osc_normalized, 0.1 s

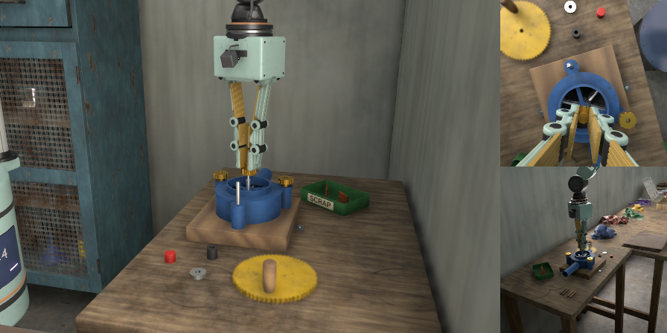R 671 130 150, 0 0 -100, -91 41 0, 16. Base. Camera 877 -734 407, -22 93 -30, 97 23 1

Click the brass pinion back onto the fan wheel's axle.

[-0.001, 0.000, -0.019, 0.000, 0.000, 0.000, 1.00, 0.000, 0.000, 0.000]
